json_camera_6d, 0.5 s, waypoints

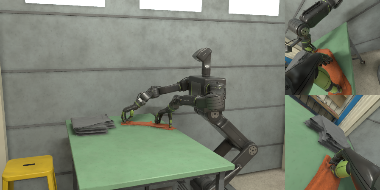R -114 193 1928, -16 98 13, -98 -14 -15, 0, tips 13 47 121, 22 56 126, 3 57 126, -12 49 122, -28 51 109. L 152 199 1857, -9 97 23, 71 22 -67, 85, tips 15 3 124, 21 -97 126, 4 -97 126, -13 -97 122, -27 -95 107. Base. Camera 1329, 0 -99 -16
{"right": {"position": [-0.114, 0.193, 1.928], "rotation": [0.128, 0.156, -0.979, -0.978, -0.144, -0.151], "gripper": 0.000, "thumb": [0.013, 0.047, 0.121], "index": [0.022, 0.056, 0.126], "middle": [0.003, 0.057, 0.126], "ring": [-0.012, 0.049, 0.122], "little": [-0.028, 0.051, 0.109]}, "left": {"position": [0.152, 0.199, 1.857], "rotation": [0.695, -0.105, 0.711, 0.714, 0.219, -0.666], "gripper": 0.085, "thumb": [0.015, 0.003, 0.124], "index": [0.021, -0.097, 0.126], "middle": [0.004, -0.097, 0.126], "ring": [-0.013, -0.097, 0.122], "little": [-0.027, -0.095, 0.107]}, "base": [0.000, 0.000, 0.000]}

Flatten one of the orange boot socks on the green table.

{"right": {"position": [-0.114, 0.195, 1.929], "rotation": [0.127, 0.156, -0.980, -0.978, -0.143, -0.150], "gripper": 0.000, "thumb": [0.019, 0.073, 0.107], "index": [0.020, 0.036, 0.117], "middle": [0.005, 0.045, 0.120], "ring": [-0.012, 0.050, 0.122], "little": [-0.028, 0.051, 0.109]}, "left": {"position": [0.155, 0.201, 1.852], "rotation": [0.695, -0.105, 0.711, 0.714, 0.220, -0.665], "gripper": 0.085, "thumb": [0.015, 0.003, 0.124], "index": [0.021, -0.097, 0.125], "middle": [0.004, -0.097, 0.126], "ring": [-0.013, -0.097, 0.122], "little": [-0.028, -0.097, 0.106]}, "base": [0.000, 0.000, 0.000]}
